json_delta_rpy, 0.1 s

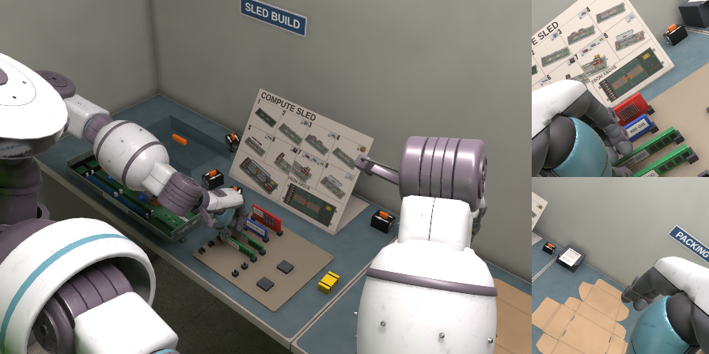R 429 -546 530, 0 0 -100, 100 0 0, 119, tips 21 -14 152, 30 130 154, 6 130 155. L 616 68 74, 17 2 -98, -98 0 -17, 13, tips 21 -42 153, 33 -75 155, 9 -75 155. Base. Camera -206 -756 1133, 60 52 -60, 67 -75 2

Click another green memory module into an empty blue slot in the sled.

{"left": {"position": {"x": -0.3, "y": -1.1, "z": -3.4}}}
